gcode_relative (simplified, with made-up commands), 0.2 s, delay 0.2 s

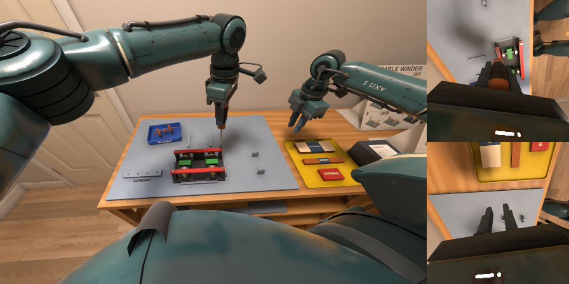R 391 -430 157, -1 0 -100, -100 8 1, 23. L 432 -159 229, 0 0 -100, -75 66 1, 29. Base. Head -18 47. Camera 105 -25 499, 65 -21 -73, -31 -95 0

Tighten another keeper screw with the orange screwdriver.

T2 G91 G1 X-1.2 Y-0.7 Z-0.3 A0.0 B0.0 C24.3 S0.0
